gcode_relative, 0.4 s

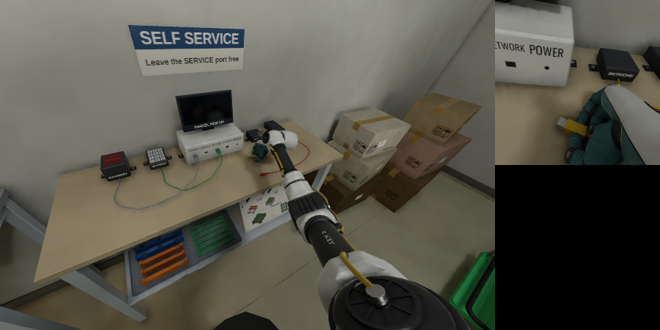R 647 -504 -4, 19 38 -91, 90 -44 0, 3, tips 18 33 106, 18 59 108, 7 44 68, -10 40 60, -21 40 55. Base. Head -35 35. Camera 126 -56 548, 59 -47 -66, -57 -82 7

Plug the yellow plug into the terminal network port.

G91 G1 X-0.2 Y0.0 Z5.6 A0.0 B0.0 C0.0 S0.0
M100 (middle) 0.0 0.1 -4.0
M100 (ring) 0.1 1.0 -1.4
M100 (little) -0.4 1.4 -2.6
